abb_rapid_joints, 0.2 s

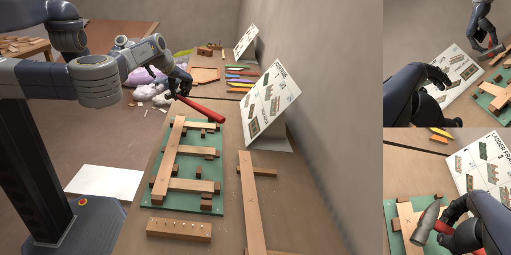R joints -7 91 -90 71 69 -61 39, 497 195 193, 0 -1 -100, 71 70 0, 14, tips 15 32 124, 24 60 126, 6 61 125, -10 43 56, -22 42 51. L joints 91 20 -22 111 85 -97 -51, 368 399 212, 56 -23 -80, -74 30 -60, 57, tips 15 -11 124, 24 -83 126, 6 -83 126, -10 -40 66, -22 -39 59. Torso joints 551. Base. Camera 616 -606 573, -7 83 -55, 99 10 3
T_ROB_R: MoveAbsJ [-7.1,91.5,-89.8,71.0,68.6,-60.7,39.3], vmax, fine, tool0;
T_ROB_R: g_MoveTo 14.3;
T_ROB_R: Set_thumb [14.7,31.5,124.4];
T_ROB_R: Set_index [23.5,60.3,125.5];
T_ROB_R: Set_middle [6.1,61.3,124.7];
T_ROB_R: Set_ring [-9.9,43.2,55.8];
T_ROB_R: Set_little [-21.9,42.3,50.7];
T_ROB_L: MoveAbsJ [90.9,20.4,-22.2,111.0,84.8,-96.7,-50.7], vmax, fine, tool0;
T_ROB_L: g_MoveTo 57.3;
T_ROB_L: Set_thumb [15.0,-10.7,124.3];
T_ROB_L: Set_index [24.0,-82.9,125.6];
T_ROB_L: Set_middle [6.4,-83.2,125.6];
T_ROB_L: Set_ring [-10.0,-40.1,65.6];
T_ROB_L: Set_little [-21.8,-39.4,59.3];
Set_torso [550.8];
Set_base [0.0,0.0,0.0];

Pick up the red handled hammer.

T_ROB_R: MoveAbsJ [-7.1,91.6,-89.7,70.9,68.7,-60.8,39.2], vmax, fine, tool0;
T_ROB_R: g_MoveTo 0.3;
T_ROB_R: Set_thumb [16.3,45.9,120.3];
T_ROB_R: Set_index [22.9,52.2,123.1];
T_ROB_R: Set_middle [5.8,54.8,121.8];
T_ROB_R: Set_ring [-10.0,43.5,55.7];
T_ROB_R: Set_little [-21.6,42.3,50.7];
T_ROB_L: MoveAbsJ [90.9,20.4,-22.2,111.0,84.8,-96.7,-50.8], vmax, fine, tool0;
T_ROB_L: g_MoveTo 61.0;
T_ROB_L: Set_thumb [15.0,-7.7,124.8];
T_ROB_L: Set_index [23.5,-86.9,126.1];
T_ROB_L: Set_middle [6.4,-84.7,125.6];
T_ROB_L: Set_ring [-10.1,-40.2,67.2];
T_ROB_L: Set_little [-21.0,-38.9,59.5];
